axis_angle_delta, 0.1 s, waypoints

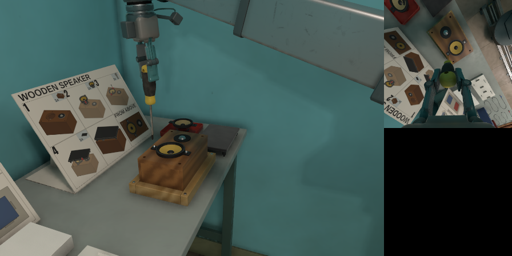R 799 -327 311, -3 -6 -100, -84 54 0, 32. Base. Camera 438 286 466, 34 -85 -40, -93 -37 -1

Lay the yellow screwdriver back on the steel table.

position: -0.3 0.8 1.2; rotation: 0.47 -0.78 0.41 13.9; gripper: 0.1
base: 0.0 0.0 0.0
